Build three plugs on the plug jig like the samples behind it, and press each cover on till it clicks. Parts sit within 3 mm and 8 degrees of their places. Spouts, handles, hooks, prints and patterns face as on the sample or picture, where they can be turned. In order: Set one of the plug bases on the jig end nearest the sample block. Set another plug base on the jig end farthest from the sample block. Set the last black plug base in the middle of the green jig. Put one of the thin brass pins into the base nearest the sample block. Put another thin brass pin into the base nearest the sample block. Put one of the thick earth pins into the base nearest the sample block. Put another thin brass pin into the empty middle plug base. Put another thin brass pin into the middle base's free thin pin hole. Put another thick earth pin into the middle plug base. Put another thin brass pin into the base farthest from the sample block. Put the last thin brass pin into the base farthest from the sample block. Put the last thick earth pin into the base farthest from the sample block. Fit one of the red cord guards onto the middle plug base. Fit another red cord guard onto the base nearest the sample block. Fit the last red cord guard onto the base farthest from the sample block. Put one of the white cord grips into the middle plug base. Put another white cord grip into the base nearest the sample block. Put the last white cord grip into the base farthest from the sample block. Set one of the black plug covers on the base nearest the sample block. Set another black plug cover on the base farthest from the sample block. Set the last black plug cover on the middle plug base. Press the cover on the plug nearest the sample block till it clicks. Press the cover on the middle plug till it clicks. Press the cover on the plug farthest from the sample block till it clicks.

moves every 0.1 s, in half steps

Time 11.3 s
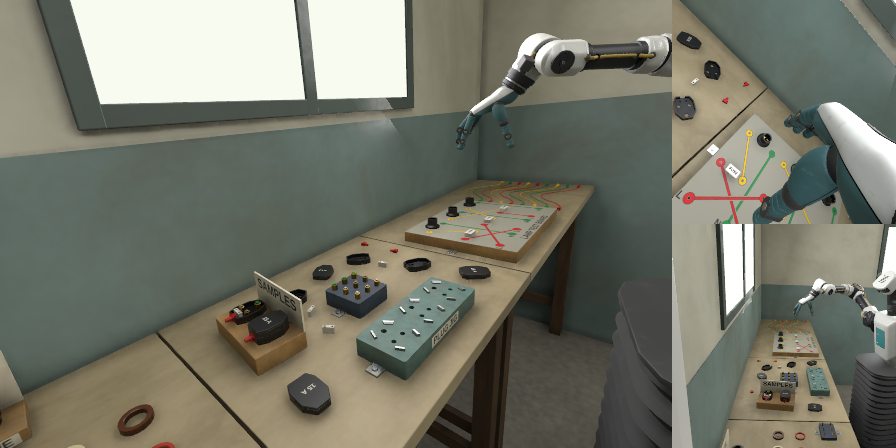C518 R597522464500600500416500555096t515488623i521606624m504606625r487607622l472604602e695486428

R500496497
hold
hold
R497496497e501510510
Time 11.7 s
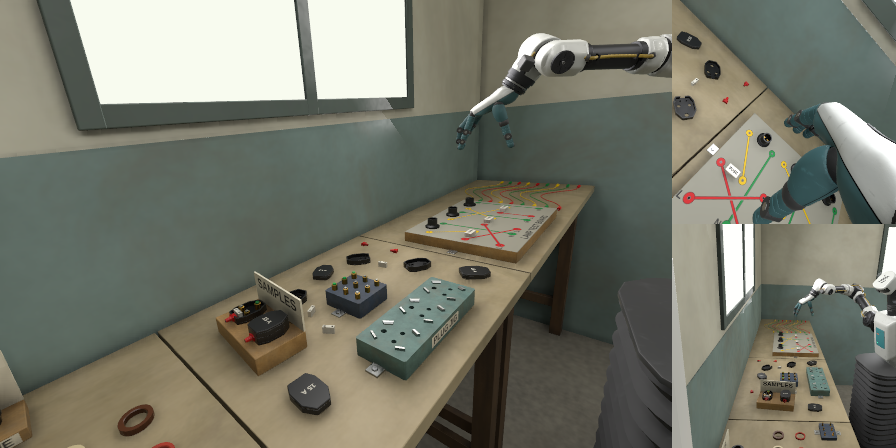C518 R597522464500600500416500555096t515488623i521606624m504606625r487607622l472604602e695486428

R497498497e501514513
Re501516516
Re500520517
Re503518517
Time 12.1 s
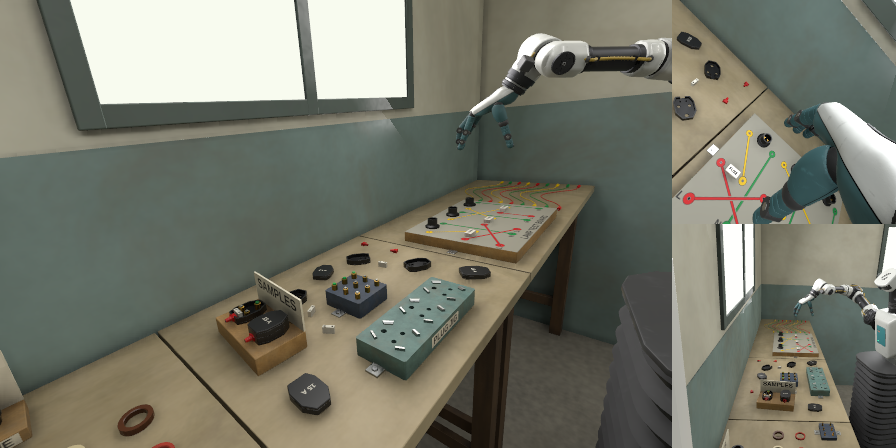C518 R597522464500600500416500555096t515488623i521606624m504606625r487607622l472604602e695488430

Re501522518
Re500524520
Re500526520
Re498528518
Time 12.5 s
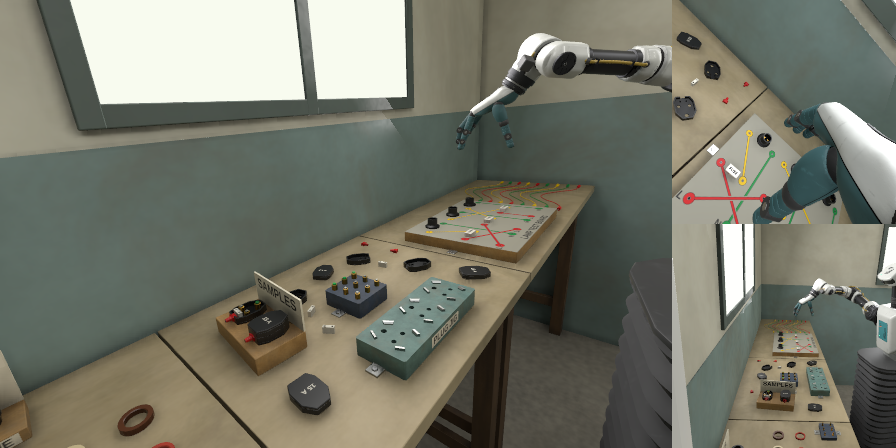C518 R597522464500600500416500555096t515488623i521606624m504606625r487607622l472604602e695491433

Re496532516
Re494536514
Re489546517
Re489542511
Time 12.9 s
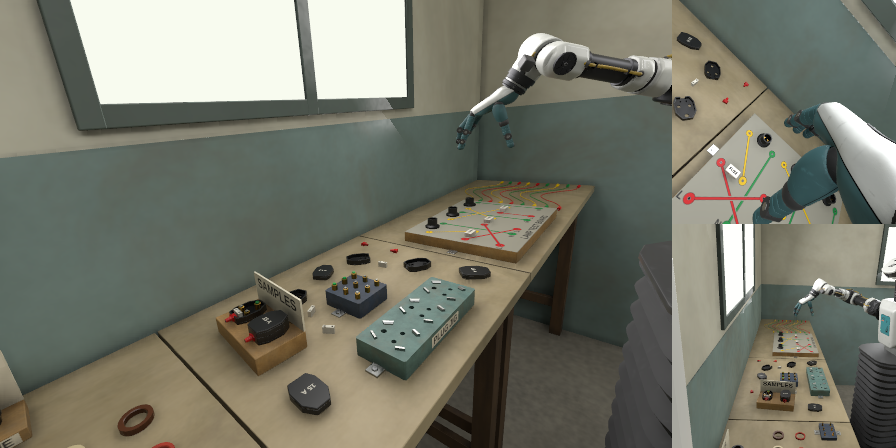C518 R597522464500600500416500555096t515488623i521606624m504606625r487607622l472604602e694497436

Re494512503
R496500496e503484497
Re504476496
Re503484497
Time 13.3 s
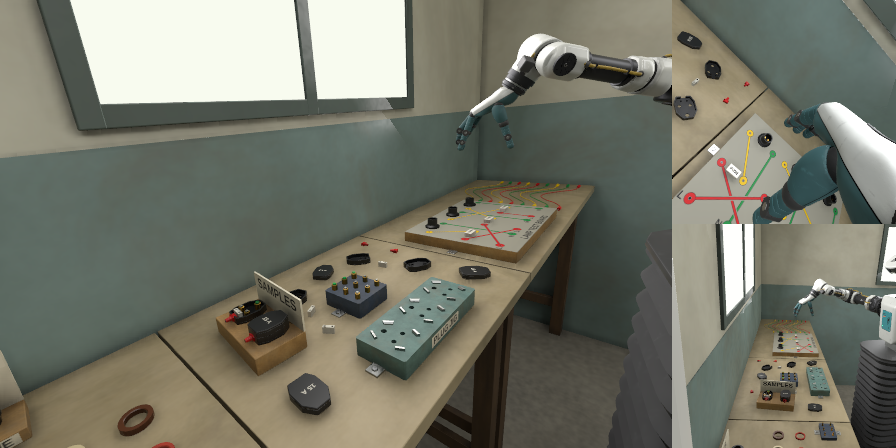C518 R597522463500600500416500555096t515488623i521606624m504606625r487607622l472604602e694496436

Re500494497
Re500496497
Re500496497
Re500496497
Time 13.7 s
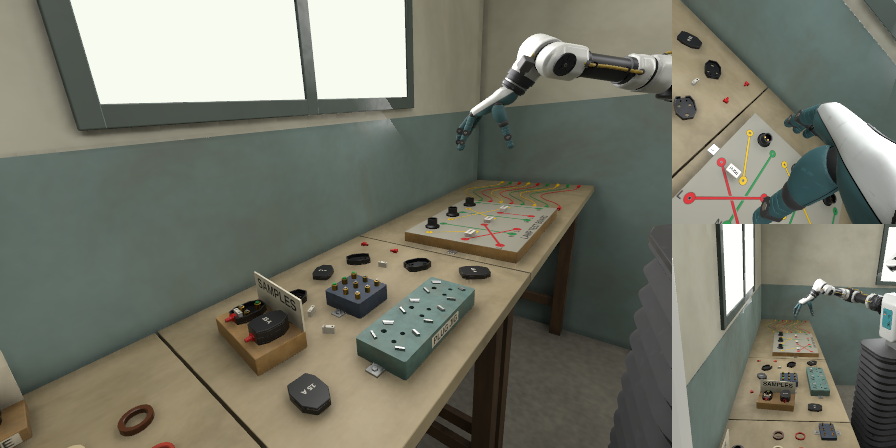C518 R597522464500600500416500555096t515488623i521606624m504606625r487607622l472604602e695494436

Re500500497
R499496499e500504497
Re496510496
R499496499e497510494
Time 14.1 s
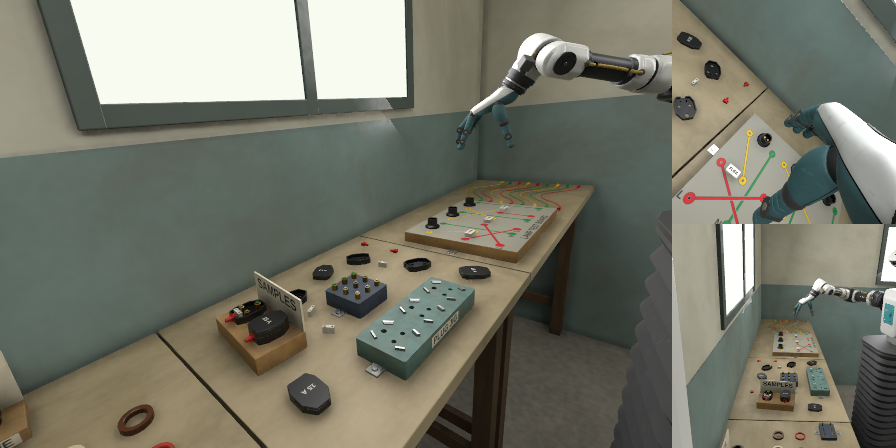C518 R597522464500600500416500555096t515488623i521606624m504606625r487607622l472604602e694494436

Re496514493
Re492520491
Re490524490
Re490520487
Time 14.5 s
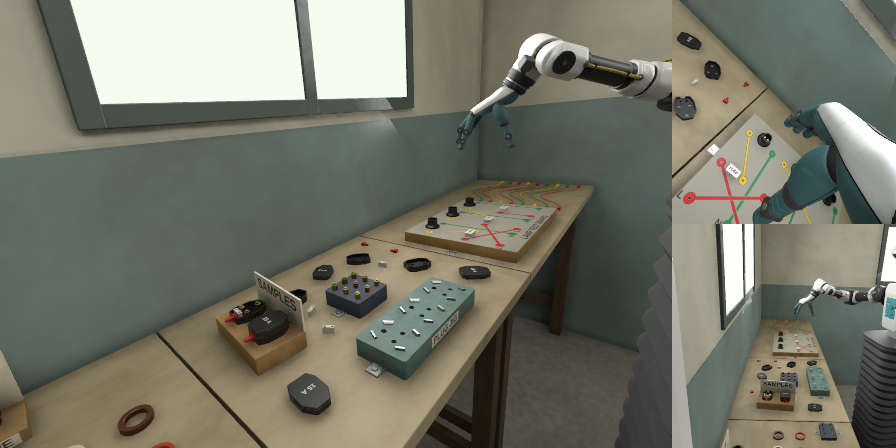C518 R597522464500600500416500555096t515488623i521606624m504606625r487607622l472604602e693498434

Re489516480
Re490510482
Re490504476
R499498499e494500480
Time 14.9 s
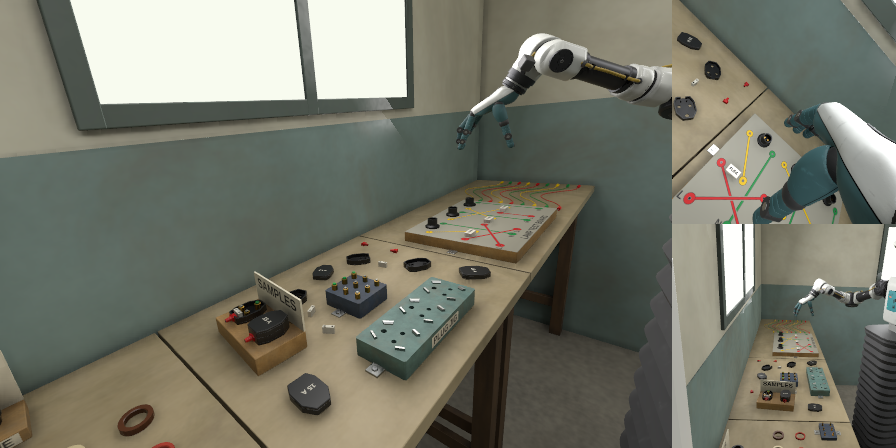C518 R597522464500600500416500555096t515488623i521606624m504606625r487607622l472604602e691501430

Re496496479
Re496494479
Re496494479
Re497494480
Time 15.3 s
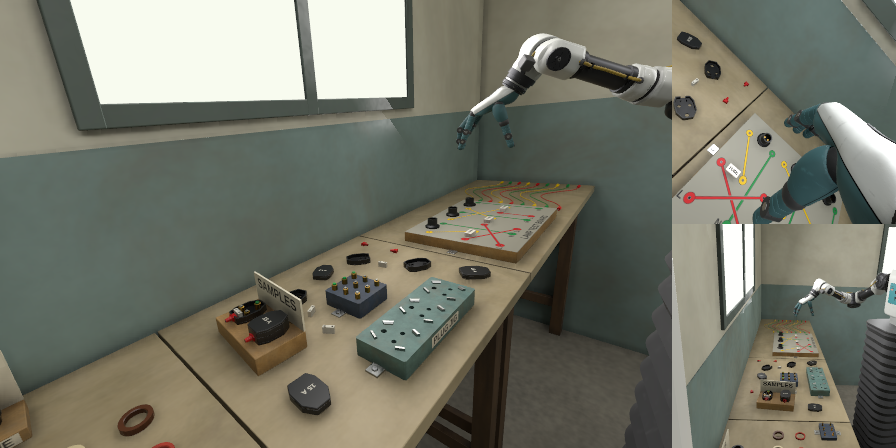C518 R597522464500600500416500555096t515488623i521606624m504606625r487607622l472604602e689501426

Re499492484
Re499490487
R497496497e500490489
Re500490492
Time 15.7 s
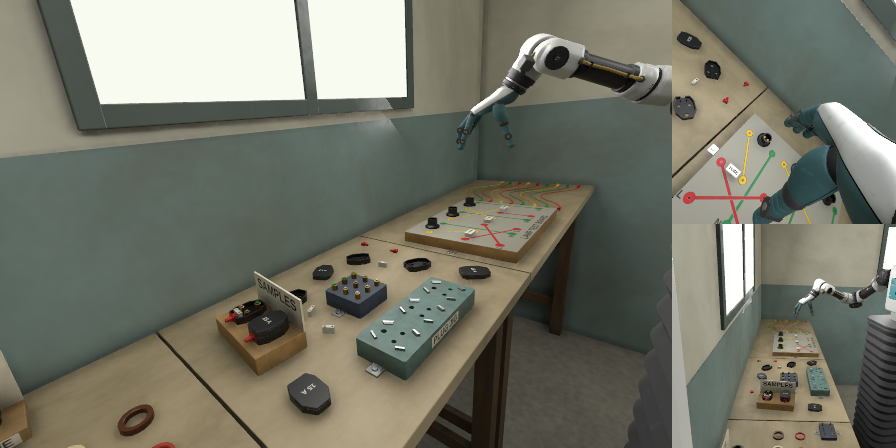C518 R597522464500600500416500555096t515488623i521606624m504606625r487607622l472604602e688500423

hold
Re501494496
hold
hold
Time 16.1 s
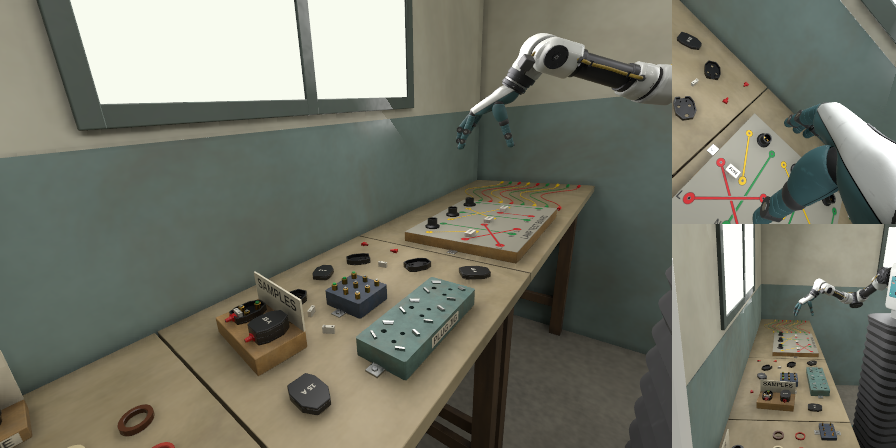C518 R597522464500600500416500555096t515488623i521606624m504606625r487607622l472604602e687500421

hold
hold
hold
hold
B502502502
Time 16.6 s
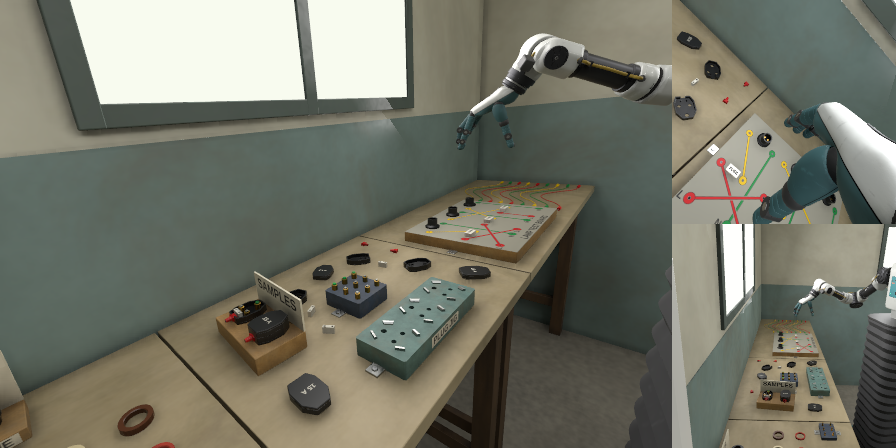C518 R597522464500600500416500555096t515488623i521606624m504606625r487607622l472604602e687500421

B508509510
B517520521
B526530532
B533539540
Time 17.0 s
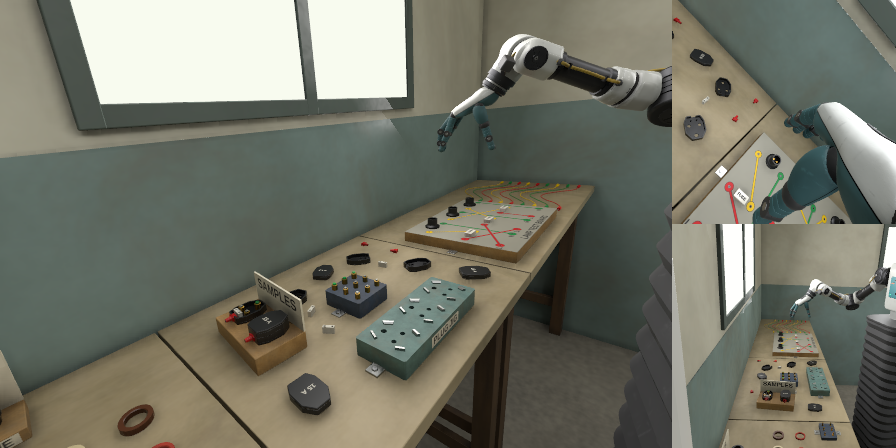C518 R578521457500600500413500549096t515488623i521606624m504606625r487607622l472604602e672501421

B538546548
B541550552
B543552554
B542551553
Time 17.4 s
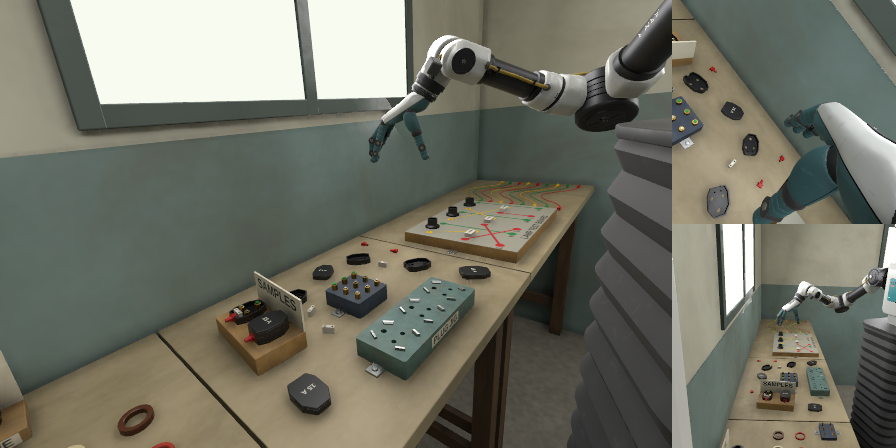C518 R531522438500600500407500536096t515488623i521606624m504606625r487607622l472604602e634501417

B539547549
B533540543
B527533535
B519523524
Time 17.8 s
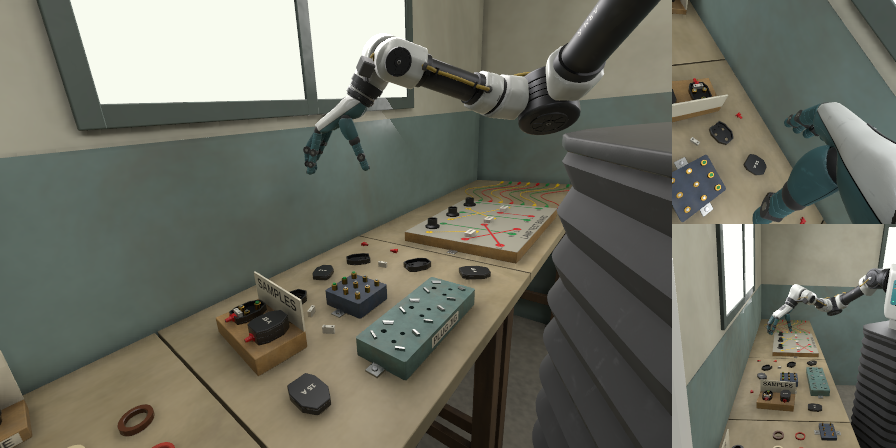C518 R498522419501600500403501525096t515488623i521606624m504606625r487607622l472604602e602499410

B511512513
hold
hold
hold
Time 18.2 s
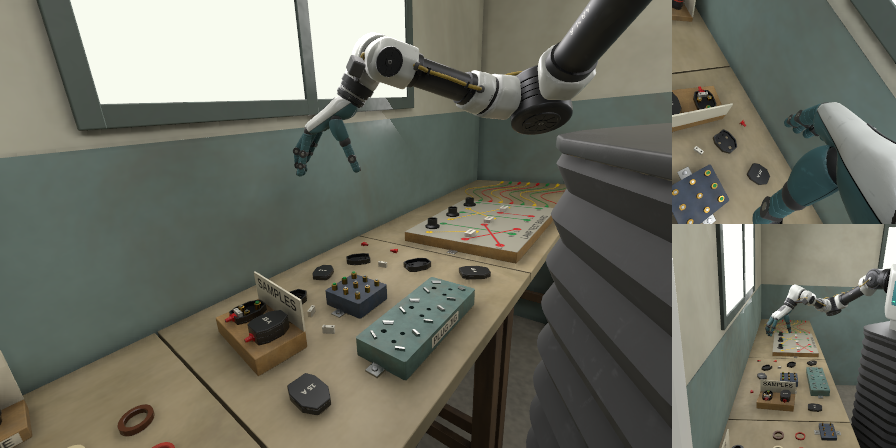C518 R496522417500600500403500524096t515488623i521606624m504606625r487607622l472604602e596498408

hold
hold
hold
hold
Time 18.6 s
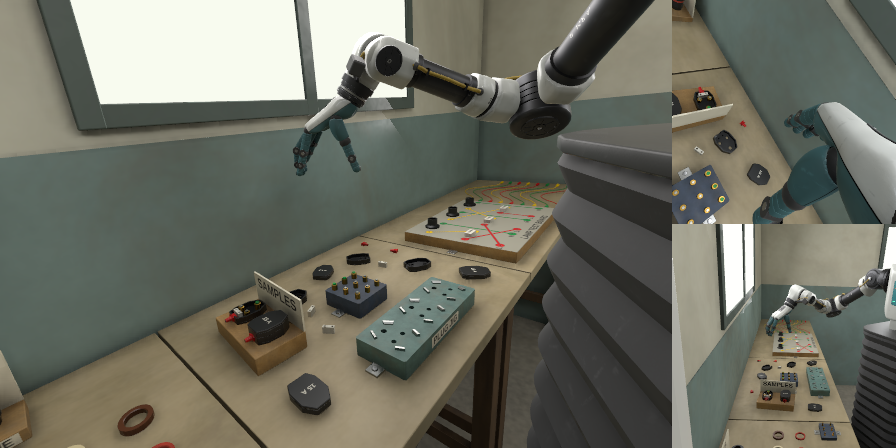C518 R496522416500600500403500524096t515488623i521606624m504606625r487607622l472604602e595500407

hold
hold
hold
R513500487500510500500
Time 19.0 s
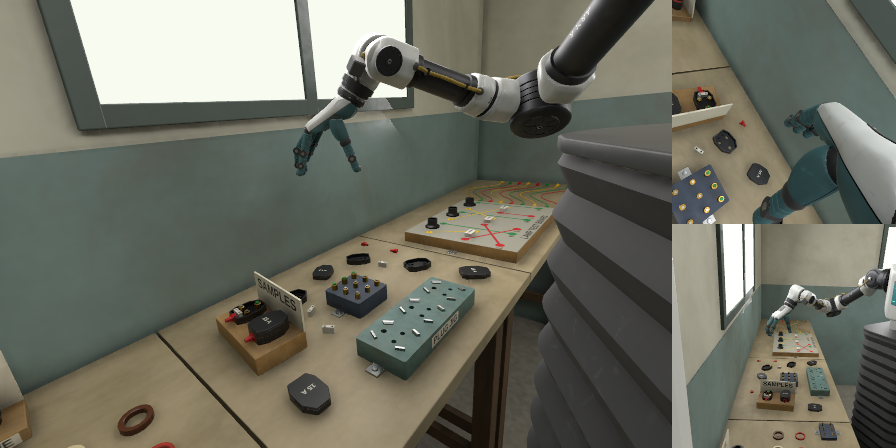C518 R496522417500600500403500524096t515488623i521606624m504606625r487607622l472604602e595500407

R528504478500522500500
R547520465500536500500
R561536459500544500500
R567550454500550500500
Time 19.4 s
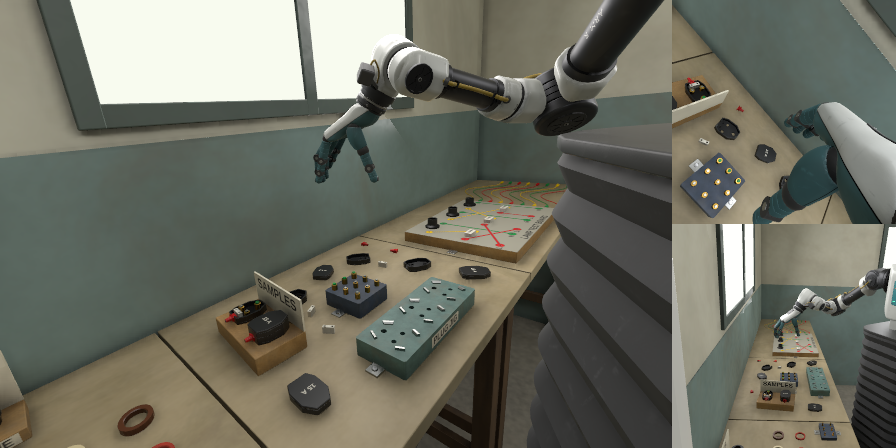C518 R506527411500600500412500548096t515488623i521606624m504606625r487607622l472604602e604500406

R570556454501552499500
R568560452500552500500
R565562452500550497500
R563566455500550497500
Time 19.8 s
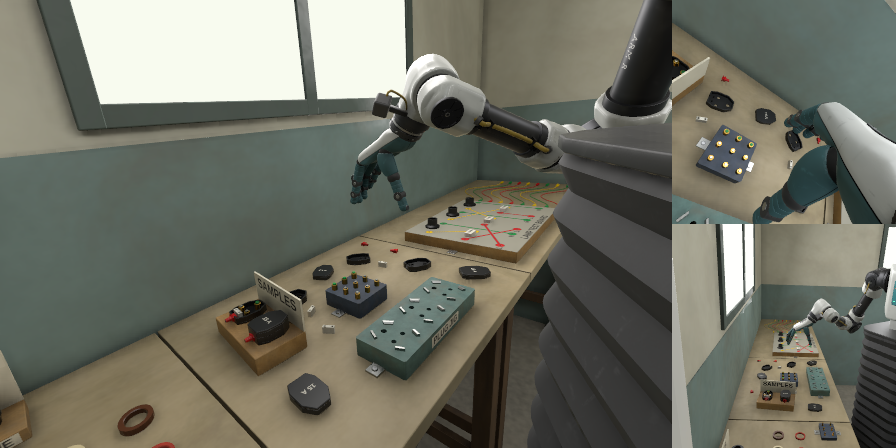C518 R520539402499600500435500576096t515488623i521606624m504606625r487607622l472604602e610521381

R560566458500546497500
R550560465500536497500
R536550476500526497500
R516530487501514499500
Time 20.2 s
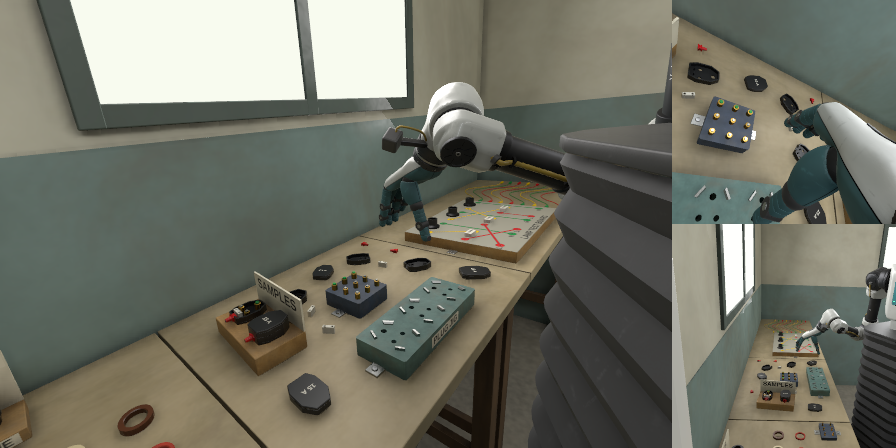C518 R530551396500600500455500589096t515488623i521606624m504606625r487607622l472604602e613530355

hold
R497500497500500500500
hold
hold
Rm500499500
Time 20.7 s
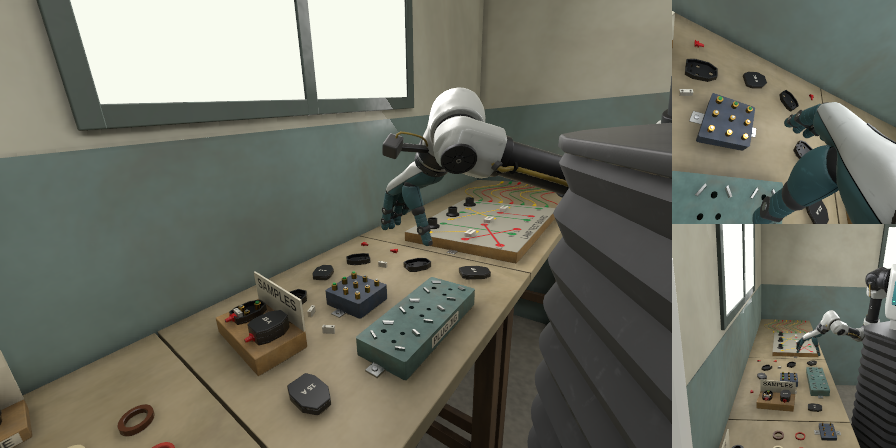C518 R530552396500600500456500590096t515488623i521606624m504606625r487607622l472604602e614530352

Ri498500500m500485500r500492501l500499501
Ri496500500m500453485r500462496l502480507
Ri495500500m501446465r502438471l505448498
Rm502461454r502449450l507439471
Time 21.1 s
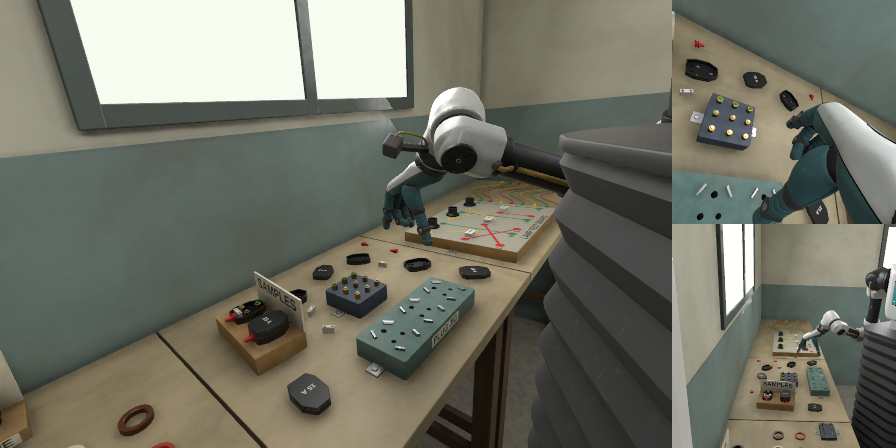C518 R530552396500600500456500590076t515488623i517605624m505552599r488551604l475563606e614530352

Ri498500500m502484466r503477452l505461452
Rl502488465
Rr500500492l500501484
Rr500500498l501500497
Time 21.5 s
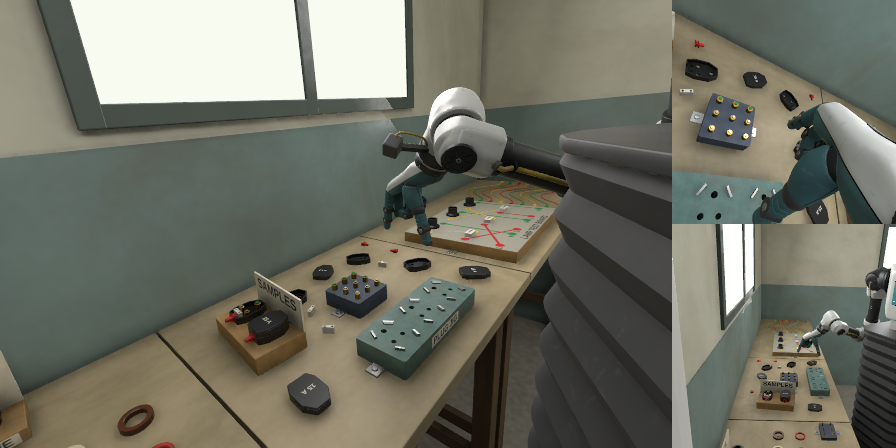C518 R530552396500600500456500590072t515488623i515606624m506543575r490540567l479538562e614530352

R487498501500498500500t500511501i500489501l500501497
R467500507500492500500i500489502
R439510515500484500500t500514501i500486501
R414526521500478500500t500512500i500488500
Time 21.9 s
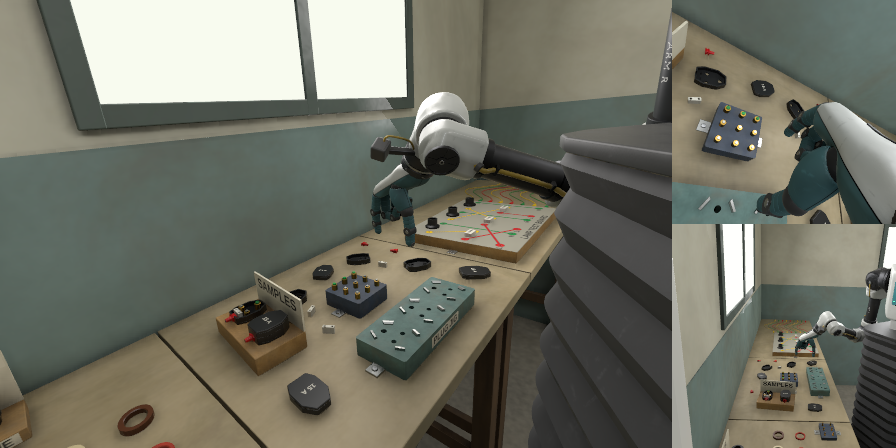C518 R522553398500600500449500586050t515502625i515590626m506543575r490540566l478539560e609531354

R399538523500474500500t500506501i500495501m500500499
R395546525500472500500t501525498i501477498m500500497r500500498l501500498
R398548525500472500500t500506500i500495500m500500499r500499500l501500500
R398550525501472501500t501526495i502475494m500500498r500500498l500500499
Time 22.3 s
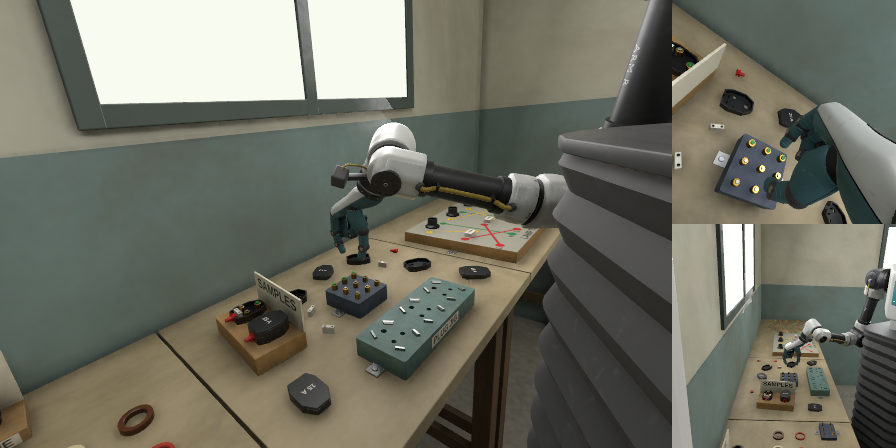C518 R502563403501600500434501575026t516518624i516575626m506543573r490540565l479539559e593533357

R398552525501472501500t499491500i499509500m500500502r500500501l500500501
R398554525501472501500
R399554523500472503500
R406556522500474503500i500505500
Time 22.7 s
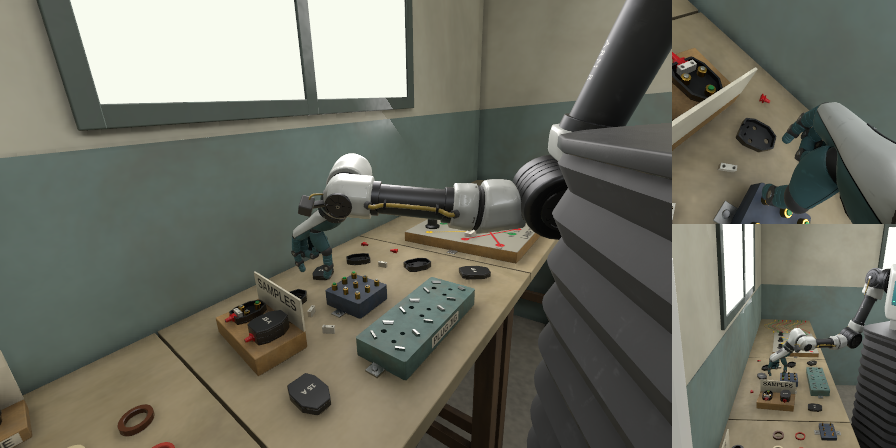C518 R481574409501600500420501560037t515511624i515582625m506543575r490540566l479539560e575531360

R421552519501478501500
R442546512501484501500
R466530505501490501500
R486514500
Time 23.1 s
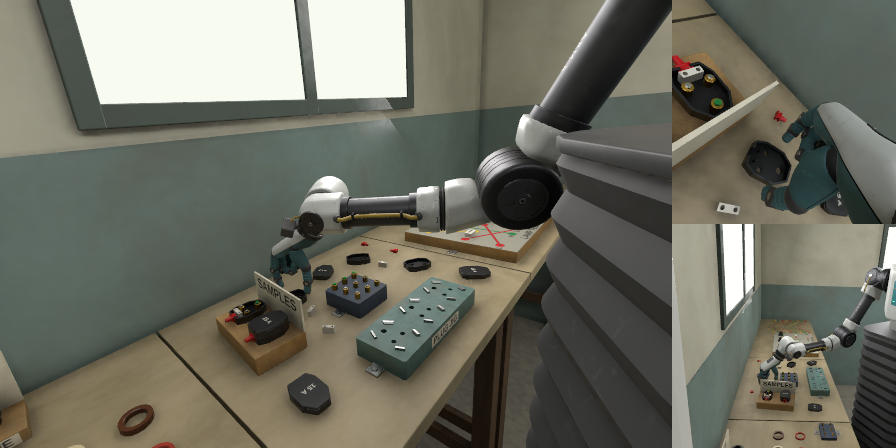C518 R470583411501600500415501552038t515510624i515583625m506543575r490540566l479539560e562527362

hold
hold
hold
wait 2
R501494496
